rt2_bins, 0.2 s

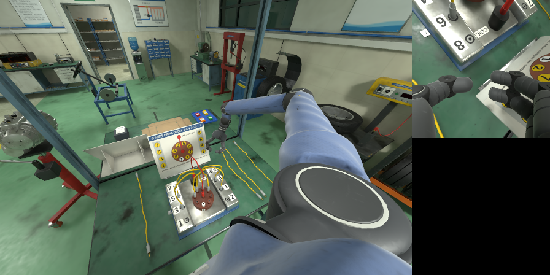R 664 -586 963, -9 53 -84, 81 53 25, 25, tips 0 -25 159, 15 23 160, -15 23 160. Base. Head -40 39. Camera 122 -66 1734, 59 -49 -64, -64 -77 0

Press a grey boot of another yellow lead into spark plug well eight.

0 126 92 132 91 95 145 212 128 128 128 128 128 128 128 128 128 128 128 128 128 128
